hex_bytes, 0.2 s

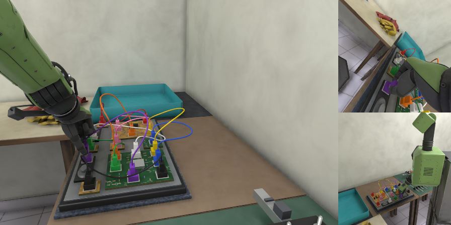R -235 284 550, 19 98 6, -17 -3 99, 7, tips 15 32 124, 16 62 126, 6 45 63, -10 43 56. Base. Camera 359, 0 32 95, 100 1 0

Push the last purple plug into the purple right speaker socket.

8017F780E800800800FFF800800800800800800800800800800800800800800800
